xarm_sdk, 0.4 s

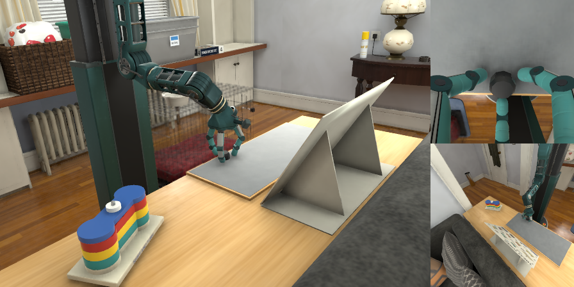R 340 90 26, -1 0 -100, -49 -87 0, 50, tips 0 -33 152, 29 17 152, -29 17 152. Base. Camera 1026 -680 490, -63 67 -38, 74 67 -5
arm.set_servo_cartesian([340.3, 89.8, 26.3, 179.9, 0.3, -29.5])
arm.set_gripper_position(288)
arm.move_thumb(0.0, -32.8, 152.1)
arm.move_index(29.2, 16.8, 152.4)
arm.move_middle(-29.0, 16.8, 152.0)
base.move(0.0, 0.0, 0.0)

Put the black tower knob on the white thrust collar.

arm.set_servo_cartesian([340.3, 89.7, 26.0, 180.0, 0.2, -29.6])
arm.set_gripper_position(181)
arm.move_thumb(0.0, -21.8, 152.1)
arm.move_index(19.2, 10.8, 152.4)
arm.move_middle(-20.1, 11.8, 152.0)
